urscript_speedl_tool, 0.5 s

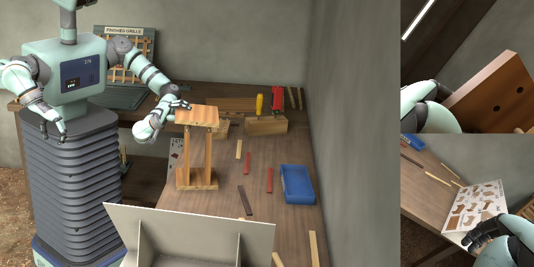R -418 571 1218, 0 100 0, 89 0 -45, 45, tips 13 10 104, 18 68 106, 4 68 105. L -32 614 1555, 99 -2 -11, 2 100 1, 13, tips 13 -26 104, 17 -51 105, 4 -52 105. Base. Camera 893, 1 41 91, 100 -2 0

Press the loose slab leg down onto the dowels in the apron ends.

speedl(in_tool([0.000, 0.000, 0.000, 0.00, 0.00, 0.00]), a=5) # right
rq_move(114) # right
set_thumb([0.000, 0.000, 0.000]) # right
set_index([0.000, 0.000, 0.000]) # right
set_middle([0.000, 0.000, 0.000]) # right
speedl(in_tool([0.000, 0.015, 0.000, 0.00, -0.01, -0.01]), a=5) # left
rq_move(255) # left
set_thumb([0.000, 0.000, 0.000]) # left
set_index([0.000, 0.000, 0.000]) # left
set_middle([0.000, 0.000, 0.000]) # left
set_base([0.000, 0.000, 0.000])
